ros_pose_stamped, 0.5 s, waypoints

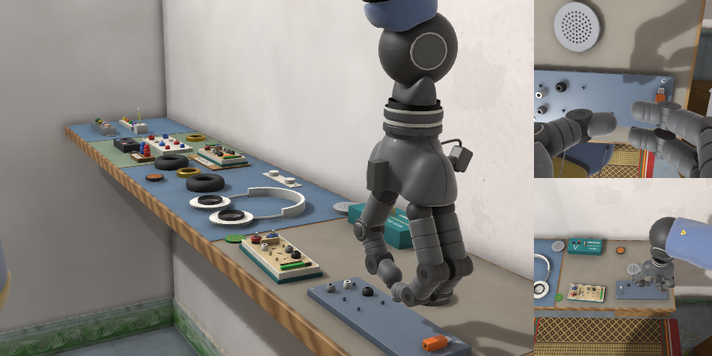R 661 -55 57, 0 1 -100, 40 -92 -1, 12, tips 0 -18 159, 15 17 160, -15 16 160. Camera 473 -696 361, 6 96 -26, 100 -6 0
pose: {position: {x: 0.6612, y: -0.0553, z: 0.0570}, orientation: {x: -0.979, y: -0.204, z: 0.000, w: 0.007}}
gripper: {position: 0.0118}
thumb: {thumb_x: 0.0000, thumb_y: -0.0178, thumb_z: 0.1588}
index: {index_x: 0.0152, index_y: 0.0166, index_z: 0.1604}
middle: {middle_x: -0.0152, middle_y: 0.0164, middle_z: 0.1600}

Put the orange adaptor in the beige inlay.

pose: {position: {x: 0.6868, y: -0.0985, z: 0.0377}, orientation: {x: -0.977, y: -0.211, z: 0.002, w: 0.003}}
thumb: {thumb_x: 0.0000, thumb_y: -0.0180, thumb_z: 0.1589}
index: {index_x: 0.0152, index_y: 0.0167, index_z: 0.1603}
middle: {middle_x: -0.0152, middle_y: 0.0170, middle_z: 0.1600}
